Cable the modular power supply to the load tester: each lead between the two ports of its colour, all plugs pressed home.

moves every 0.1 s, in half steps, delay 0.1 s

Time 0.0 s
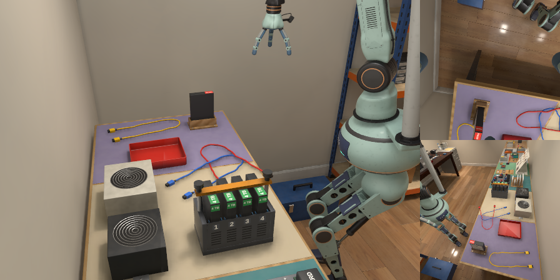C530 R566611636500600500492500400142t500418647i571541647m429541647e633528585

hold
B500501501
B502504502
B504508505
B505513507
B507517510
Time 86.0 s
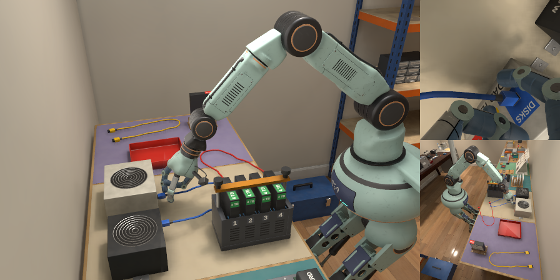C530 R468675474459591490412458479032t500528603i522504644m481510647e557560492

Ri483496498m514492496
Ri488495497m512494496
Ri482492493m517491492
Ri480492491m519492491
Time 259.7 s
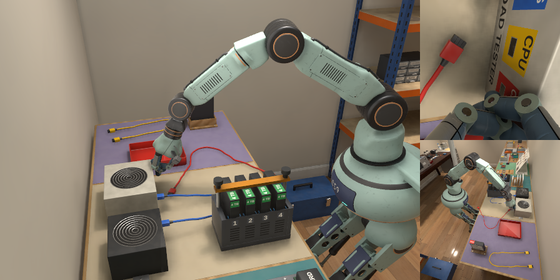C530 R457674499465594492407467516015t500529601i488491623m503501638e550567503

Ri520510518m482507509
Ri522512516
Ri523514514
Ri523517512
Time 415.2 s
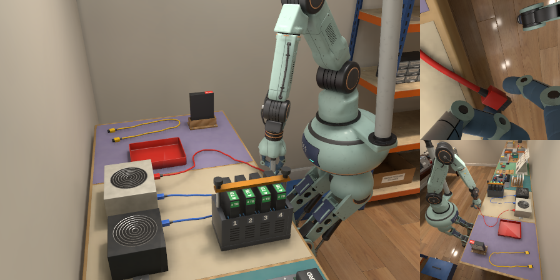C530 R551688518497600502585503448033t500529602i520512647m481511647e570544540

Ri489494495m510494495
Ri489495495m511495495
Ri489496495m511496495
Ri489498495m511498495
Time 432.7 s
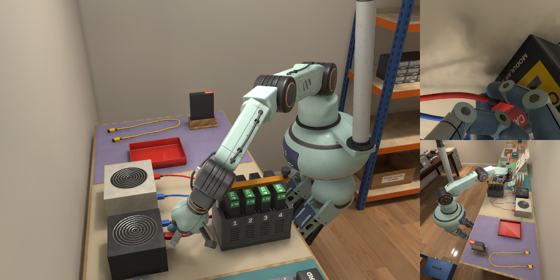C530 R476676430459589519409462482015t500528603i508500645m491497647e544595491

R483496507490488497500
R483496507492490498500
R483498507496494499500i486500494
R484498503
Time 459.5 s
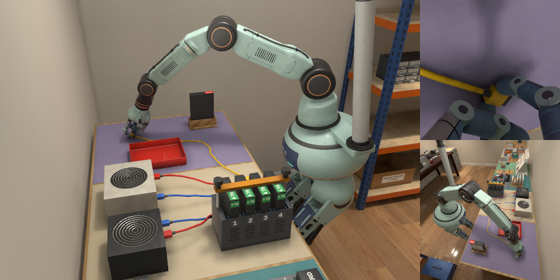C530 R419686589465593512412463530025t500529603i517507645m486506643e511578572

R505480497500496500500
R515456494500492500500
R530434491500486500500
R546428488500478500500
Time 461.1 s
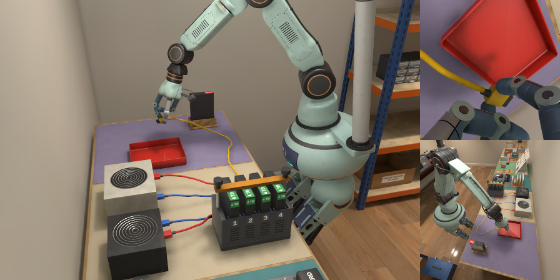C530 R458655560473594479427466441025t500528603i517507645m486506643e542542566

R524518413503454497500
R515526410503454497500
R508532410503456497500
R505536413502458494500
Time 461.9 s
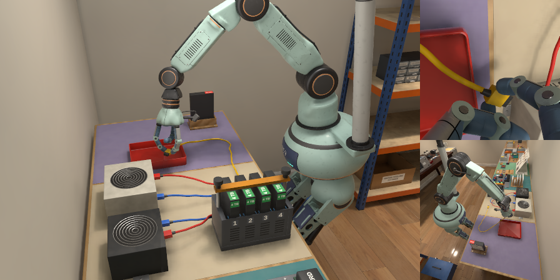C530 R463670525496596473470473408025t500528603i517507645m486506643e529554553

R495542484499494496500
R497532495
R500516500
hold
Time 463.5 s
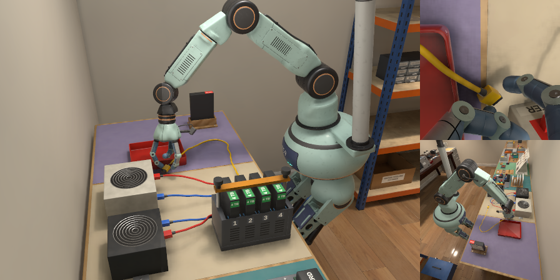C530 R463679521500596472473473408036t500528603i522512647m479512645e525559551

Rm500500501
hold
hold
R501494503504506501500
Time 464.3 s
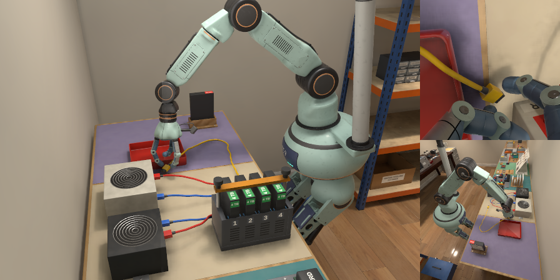C530 R463677523497598478463479410036t500529602i522512647m479512647e527556550

R504498508513522500500
R504500506513522500500
R505500504513520500500
R503500503508514501500
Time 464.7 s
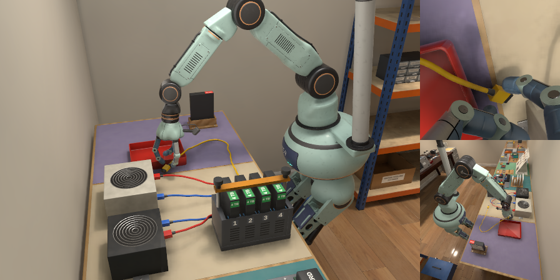C530 R464677524494599488448487415036t500528603i522512647m479512647e529555548

hold
hold
R497506501
R497512503497500501500
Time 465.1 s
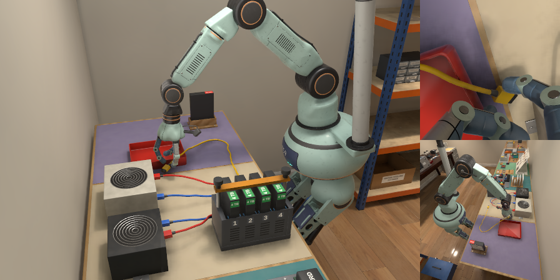C530 R464677525493599491445489417036t500529602i522512647m479512647e529555548

R499516504
R499514502
R500508500
hold
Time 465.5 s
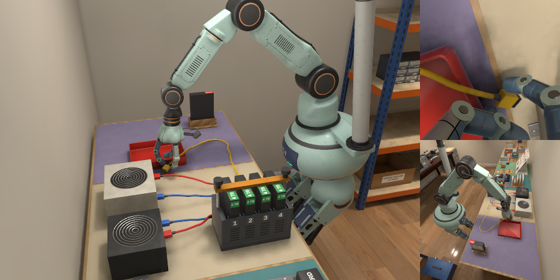C530 R464680525493599490445487418036t500528603i522512647m479512647e527556548

hold
Ri491495500m508495500
Ri487493500m513493500
hold
Rm508495499
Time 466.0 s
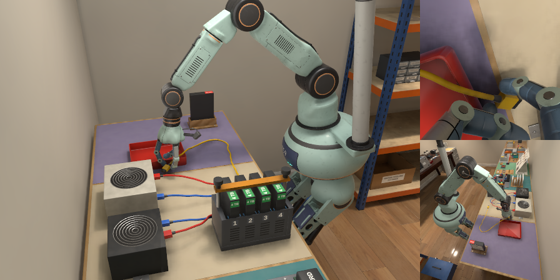C530 R464680525493599490445487418024t500529602i514507647m486508647e527556548

Ri496498499m505497499
Ri494498498m506497498
Ri491497498m508497498
Ri489497497m510498496
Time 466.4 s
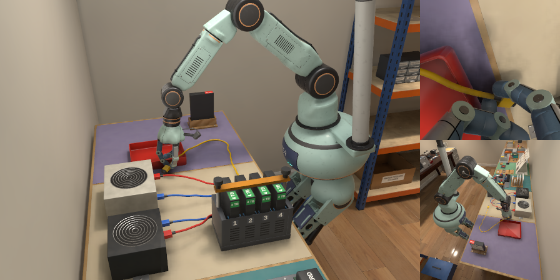C530 R464680525493599490445487418019t500528603i511505647m489505648e527556548

Ri488498496m512498495
Ri487498494m514499493
Ri486499492m515500492
hold
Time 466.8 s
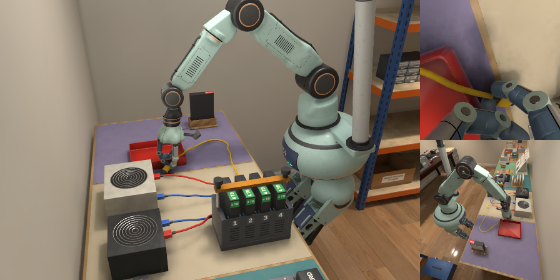C530 R464680525493599490445487418017t500529602i510504648m489504648e527556548

R500496500497500501500
R500480500497502503500
R504460495495506503500
R509452480494516504500
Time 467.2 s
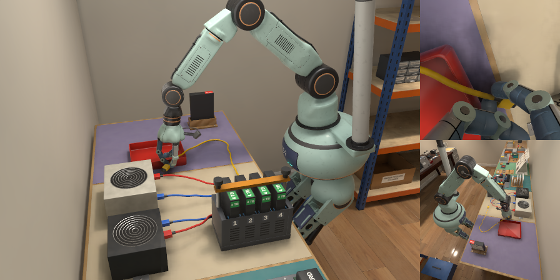C530 R464677525491599488444485419018t500529602i510505647m490505647e530553549

R512454462494524506500
R516464451494530504500
R518472445494532504500
R519480441494534506500
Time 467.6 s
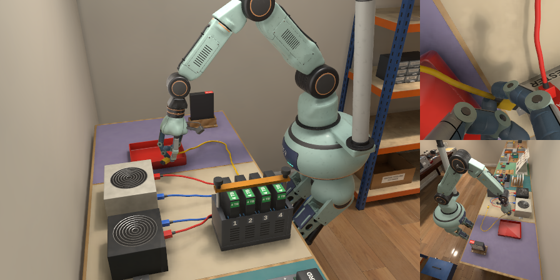C530 R467668517485598486430479432018t500528603i510505647m490505647e537547547

R517484440494534506500
R514492437493532508500
R511500434492532510500
R509510435492532510500
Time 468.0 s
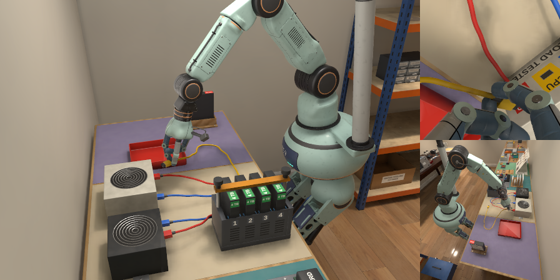C530 R470665503475596487417472452018t500529602i510505647m490505647e541546541

R507518439494532511500
R503528446494528513500
R500534456491522514500
R500534475491514514500
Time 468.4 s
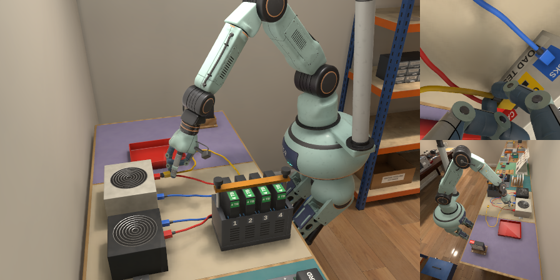C530 R471670491464593489412462472018t500528603i510505647m490505647e540550533

R499528491492506512500
R499516497
hold
hold
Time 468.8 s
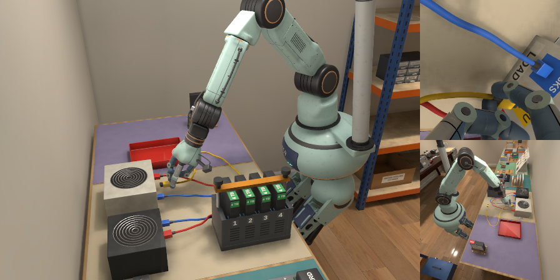C530 R470675489457589487413455478018t500529602i510505647m490505647e539552532

Ri498500500m502500500
Rm504500499
Ri496501499m505500499
Ri494501498m508499497
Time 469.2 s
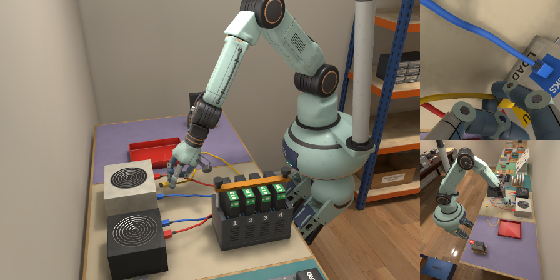C530 R470675489457589487414455478019t500529602i511505648m489506648e539552532

R500500500502502501500i492501496m510497495
R494500498505510497500i490501495m512496494
R489500494511518493500
R490498492513520492500
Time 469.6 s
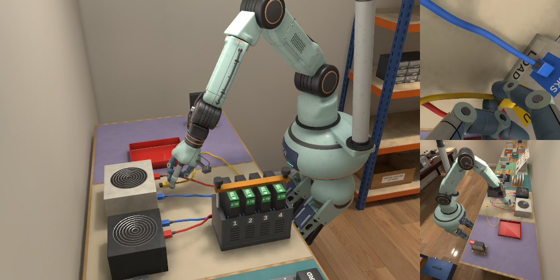C530 R469675489458590492412457481018t500528603i510505647m490506647e539553530

R492500493513520492500
R492500493511516493500
R493500496
hold
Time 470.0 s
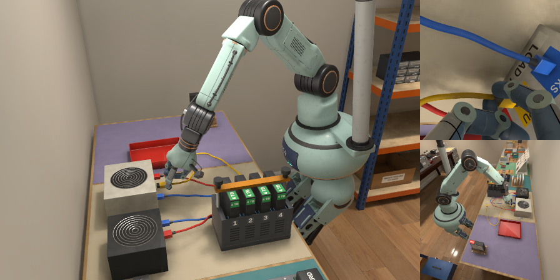C530 R468675487463593505408464489018t500529602i510505647m490506647e537556526

hold
hold
hold
R497500501499500496500
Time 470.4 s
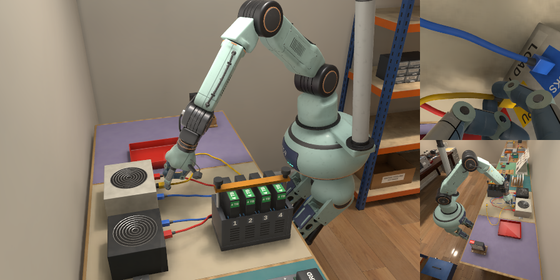C530 R467675487463593505408463489018t500528603i510505647m490506647e537556526

R496500501496498492500
hold
hold
hold
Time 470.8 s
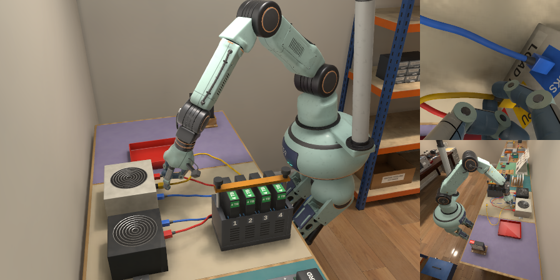C530 R467675487466594503406466489018t500529602i510505647m490506647e536557527

R499500497
R499500496
R499500497
R498500499
R496500499
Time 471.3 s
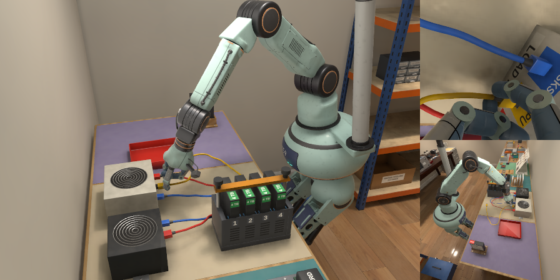C530 R467675487466594503406466489018t500529603i510505647m490506647e536557527

R494500498i497500500m502499499
R494500500i496501500m503499498
R494500500i494502500m505499498
Ri492504499m508500497
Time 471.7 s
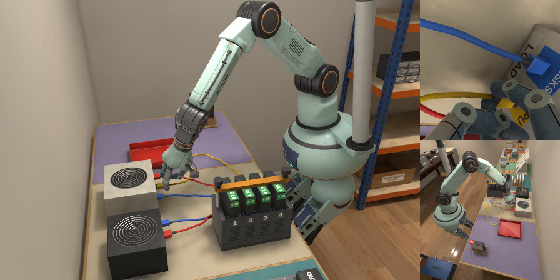C530 R466675487466594503406467489018t500529602i510502647m489504647e536557527

R496500499i491507499m510501496
Ri491509498m513501495
hold
hold
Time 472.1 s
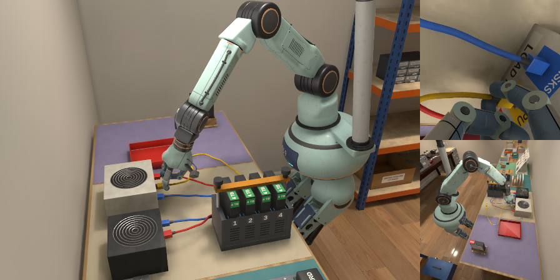C530 R466675487466594503406467488018t500529602i509503647m489505647e536558527

R494500500
R492498499
R490498499
R489498496i499502499m503500499
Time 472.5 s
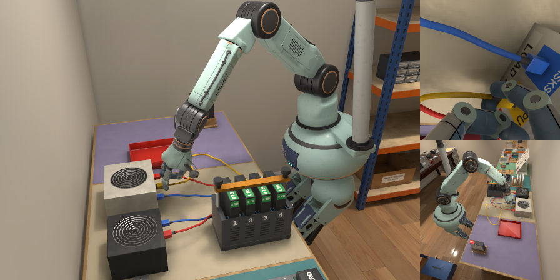C530 R465674487466594503406467488017t500528603i510503647m489504647e536558527

R488498498i498504499m505501499
R488500498i497507499m508503498
Ri495512499m510507498
Ri493517500m511511498
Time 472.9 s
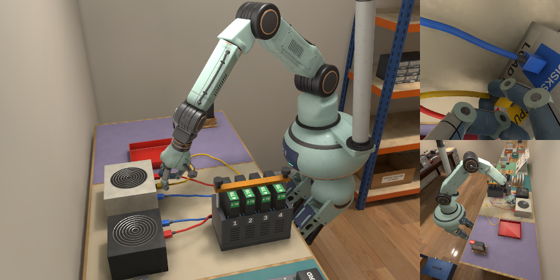C530 R465674486466594503406467488017t500529602i511500646m490501647e535558526

Ri491520500m513514497
hold
hold
R488498498i496500500m501500499
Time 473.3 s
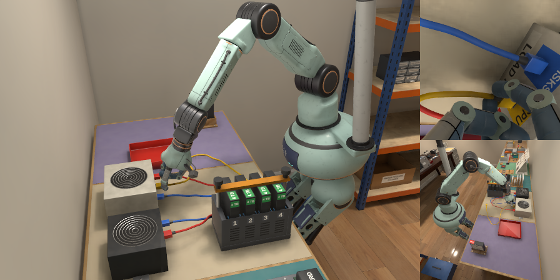C530 R465674486467594503406467488018t500529603i511505647m491506647e535558526

Ri494500500m501499499
R487498500i492500500m502499499
R491500503i491505499m505503499
R489500503i490511499m508506499
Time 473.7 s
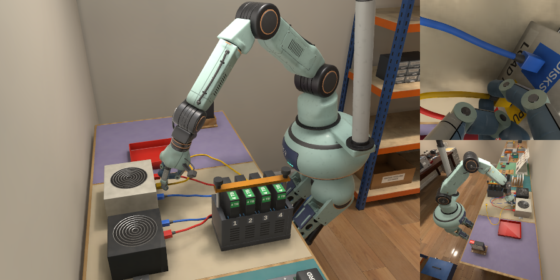C530 R464674486466594503406467488017t500529602i509499647m488502647e535558527

Ri491516498m512509497
R487500500
R484500499
hold
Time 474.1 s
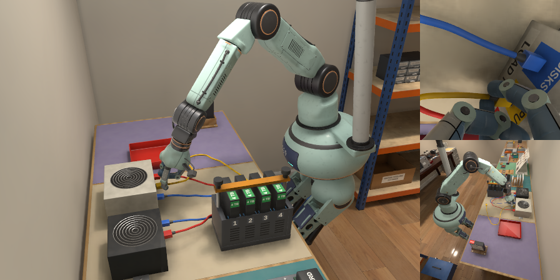C530 R464674487467594503406467488017t500529602i509500646m489502647e535559526

Ri498509501m505505500
Ri498514501m508508499
Ri497519501m510510499
Ri497523502m512515499
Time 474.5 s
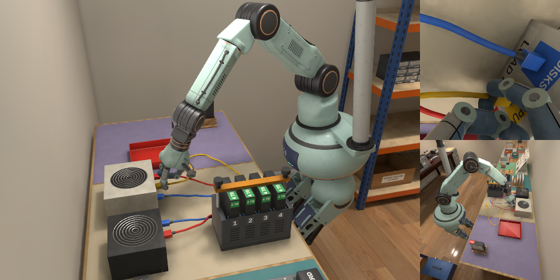C530 R464674487467594503406467488017t500528603i511499645m490501646e535559527

R484500497m513517499
R482502496i497523503m512517498
R480502496
R478500495
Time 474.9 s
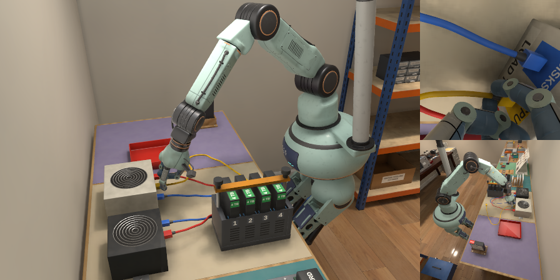C530 R464675487467594503406467488018t500529602i512503647m491505647e534559526

R477500494
R475500494499500502500
Ri496504500m501501499
Ri494507500m502503499
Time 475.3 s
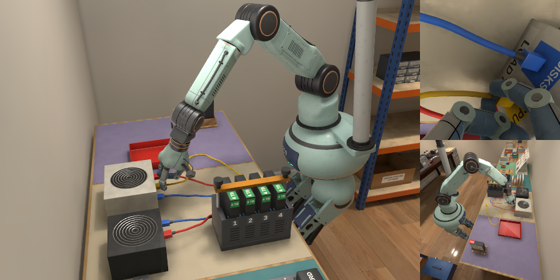C530 R463674487467594503406467488017t500529603i511500646m490502647e534559526

Ri492512501m504506499
Ri492520502m507513499
Ri496522503m510519499
R484502499i499524504
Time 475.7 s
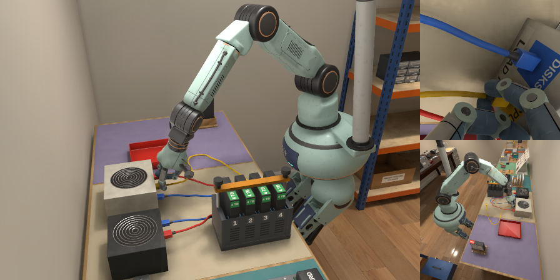C530 R462674486467594503406467488017t500529602i509498646m488501646e534560526

hold
hold
R484500497
R490500499
R494502500
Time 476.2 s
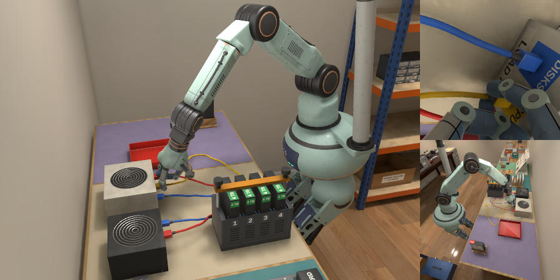C530 R463675486467594503406467488017t500529602i509500646m489503646e534559526

R497502501
R500500500
R498500499
R498500499
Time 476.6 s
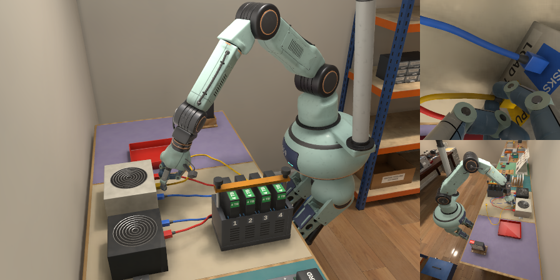C530 R465675487467594503406467488021t500528603i510507648m490510647e535558526

R498498499
R498498499i497494496m503489498
Ri495489494m504482497
Ri494486492m506476494
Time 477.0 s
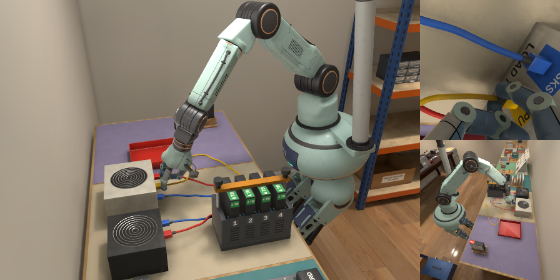C530 R465675487466594503406467488019t500529602i511505647m489506648e535558527

Ri491488491m509480492
Ri491494493m507493496
Ri491501497m503505499
Ri502502499m496512500
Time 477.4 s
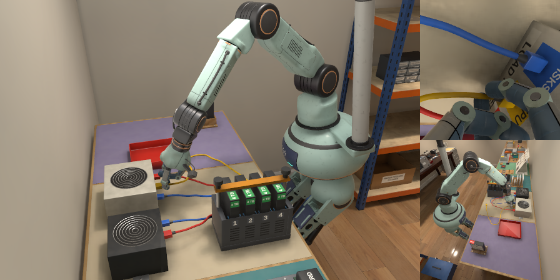C530 R464675487466594503407467488016t500528603i508499644m490495646e535558527

Ri512506499m493514500
Ri514503499m491513500
Ri514507500m491509501
Ri508509503
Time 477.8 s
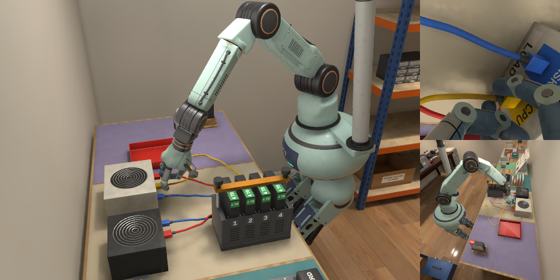C530 R465675487466594503406467488030t500529602i520504643m482510646e536558527

Ri503508503
Ri499505503
hold
Ri498501501
